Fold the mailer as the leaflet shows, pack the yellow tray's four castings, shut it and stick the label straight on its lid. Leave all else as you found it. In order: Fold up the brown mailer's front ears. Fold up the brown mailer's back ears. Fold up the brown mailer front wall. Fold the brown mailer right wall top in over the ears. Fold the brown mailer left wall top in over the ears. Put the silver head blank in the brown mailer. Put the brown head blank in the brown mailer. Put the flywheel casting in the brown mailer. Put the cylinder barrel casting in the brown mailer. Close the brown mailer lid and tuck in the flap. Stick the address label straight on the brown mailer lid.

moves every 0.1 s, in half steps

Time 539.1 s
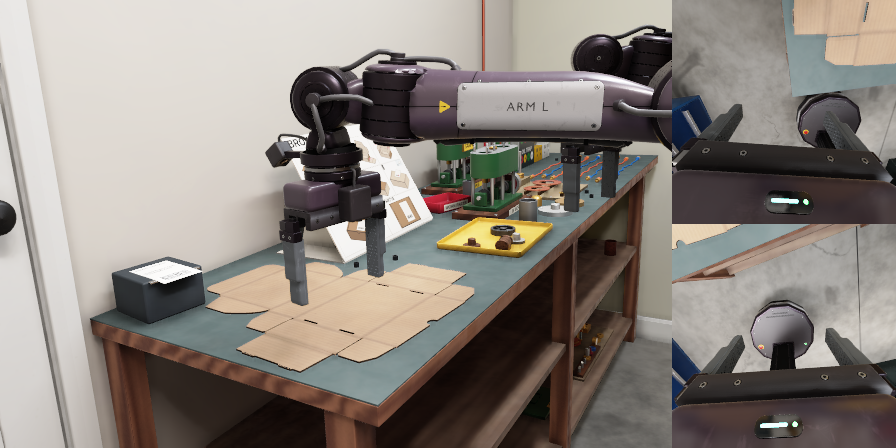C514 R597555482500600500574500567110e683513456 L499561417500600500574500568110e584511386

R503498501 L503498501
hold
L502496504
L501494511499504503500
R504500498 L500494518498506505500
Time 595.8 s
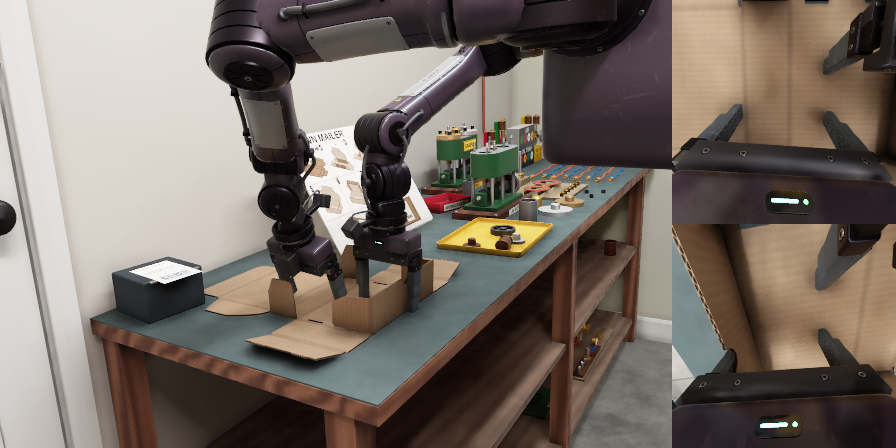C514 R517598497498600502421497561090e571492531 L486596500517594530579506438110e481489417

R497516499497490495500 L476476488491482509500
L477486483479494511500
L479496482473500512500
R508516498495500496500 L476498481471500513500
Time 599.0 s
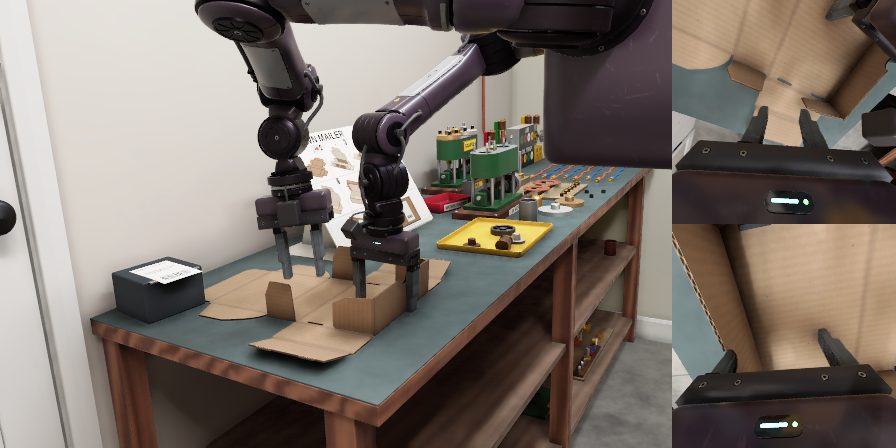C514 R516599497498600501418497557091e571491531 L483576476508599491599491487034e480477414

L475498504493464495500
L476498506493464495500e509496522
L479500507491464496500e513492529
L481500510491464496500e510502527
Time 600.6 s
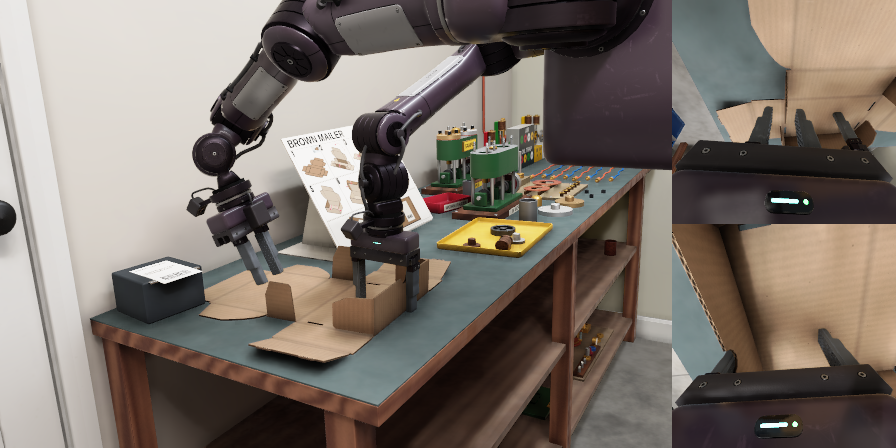C514 R516599497498600501418497557091e571491531 L469581486535593492554487583030e494487438

L512548501497486499500
L519556497
L514538497
hold
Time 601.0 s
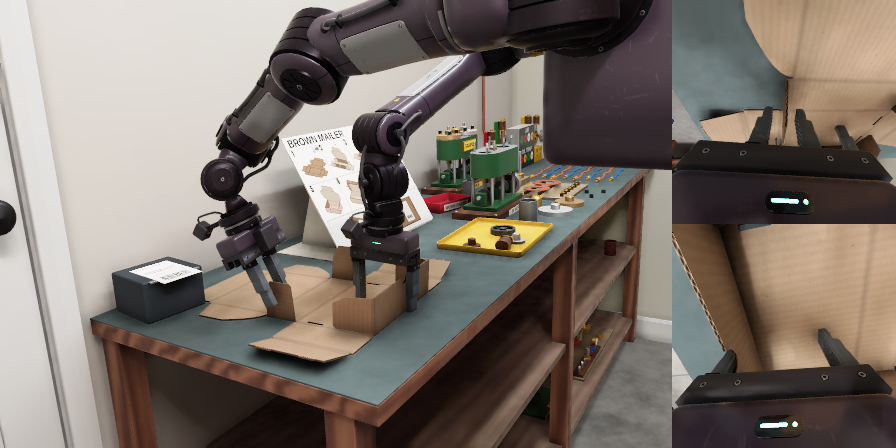C514 R516599497498600501418497557091e571491531 L472590486535593492550488586030e496495439

hold
hold
L502500499500500500470
hold
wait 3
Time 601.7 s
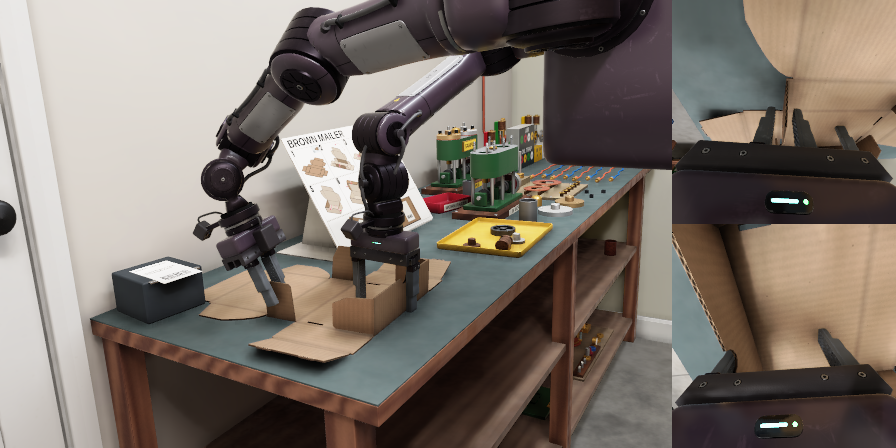C514 R516599497498600501418497557091e571491531 L472590486535593492551488585016e496495439

hold
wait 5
L501500497
hold
hold
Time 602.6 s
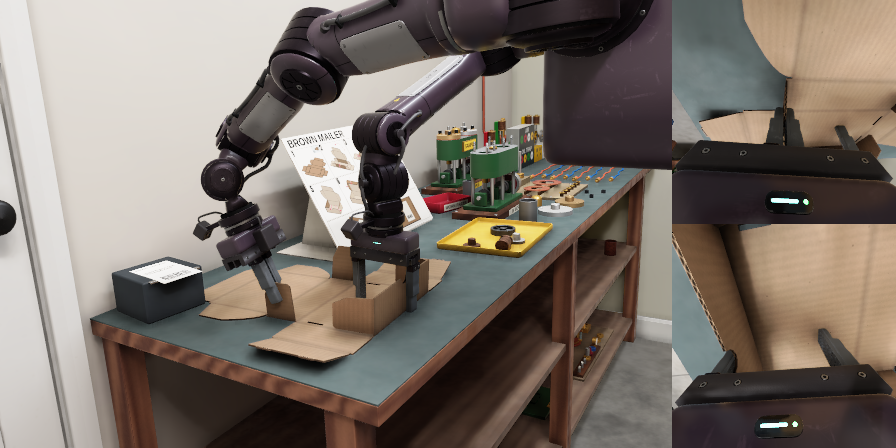C514 R516599497498600501418497557091e571491531 L472590486535593492551488585002e495495439

L497500504504506500500
L494500510508512498500
L491500514511516499500
L495502512510516502500
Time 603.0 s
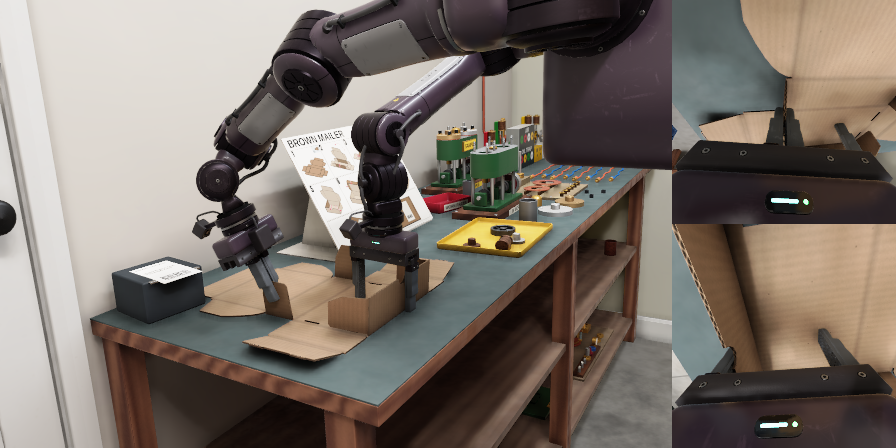C514 R516598497498600502419497558091e571491531 L470590489536593495556482581002e496495439

L501506502511510508500e472484472
L507502496513506516500
L507500496516506521500e437486415
L508498494518506525500
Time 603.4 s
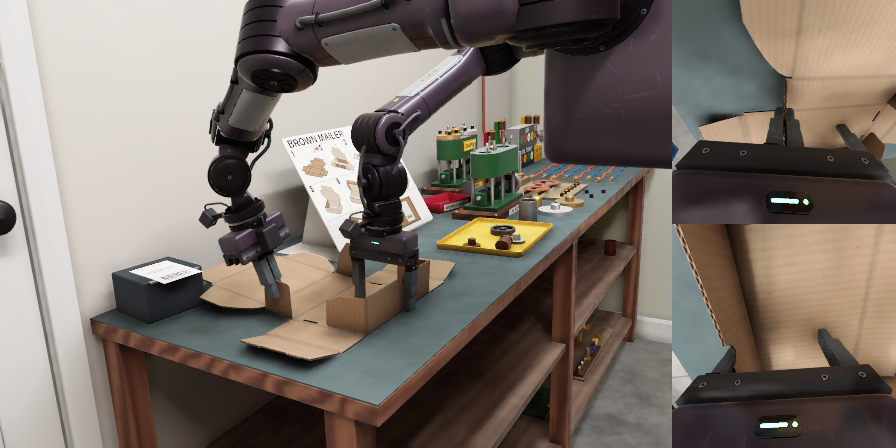C514 R516599497498600501419497559090e571491531 L471589488525597504560482578002e486491427

L509498495521504527500
L511498494522504529500
L512498493521504532500
L512498493521504532500
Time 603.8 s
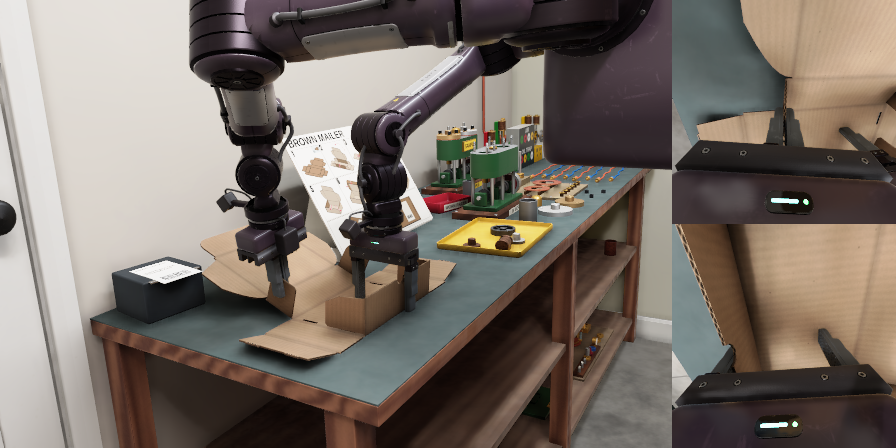C514 R516599497498600501419497559091e571492531 L473587487503598520565483575002e478489408

L512500493520504530500
L511502492520502530500
L513502491520502530500
L513502491519502528500
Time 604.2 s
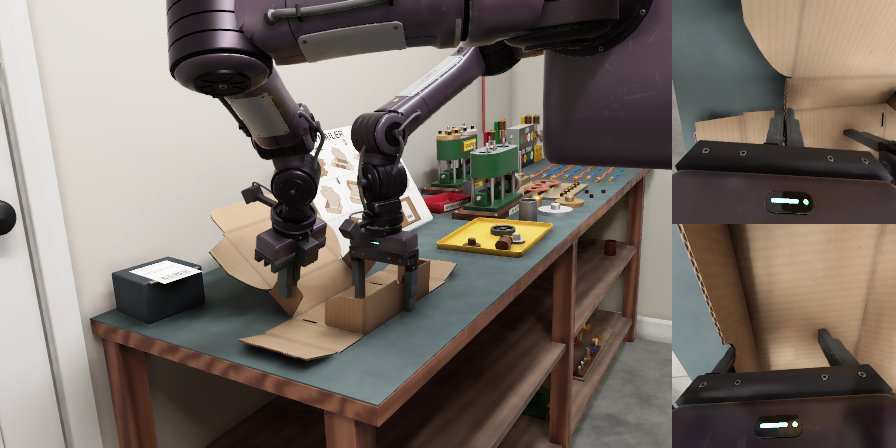C514 R516599497498600501419497559091e571492531 L476587485481591536568486572002e475490395

L513504491519502528500e498504470
L514504493520502530500
L512506493519502528500
L512506493519502528500
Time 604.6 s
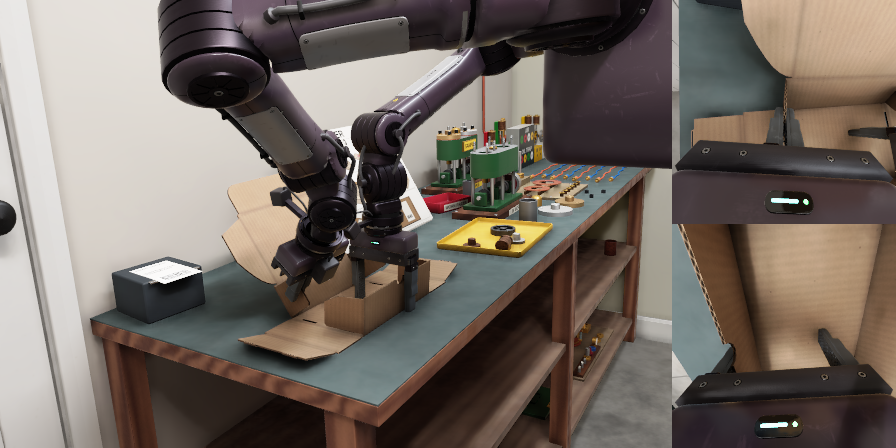C514 R516599497498600501419497559091e571491531 L478587483463578550572490569002e475492389

L512506493519500528500
L512508493519500528500
L512508493518500526500
L507506496511500517500
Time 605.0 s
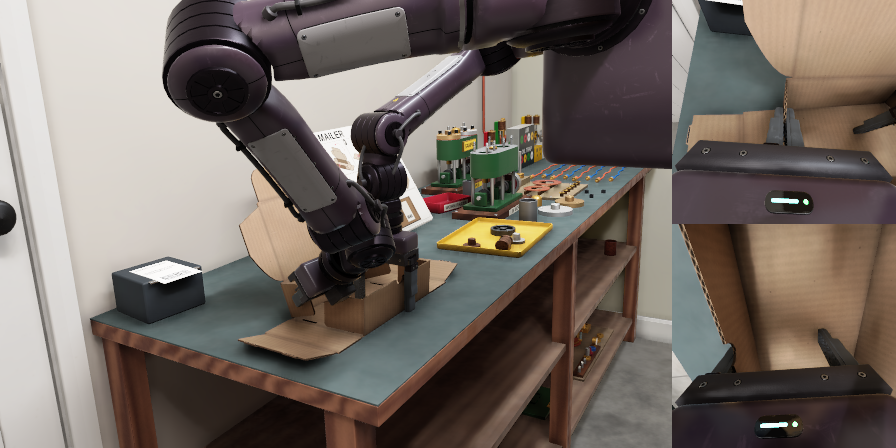C514 R516599497498600501419497559090e571491531 L480589481448560561573494568002e476495390

L503502501502500504500
R510522497 L498500505492500489500e502516461
L493498508483502477500
L491498509481502472500
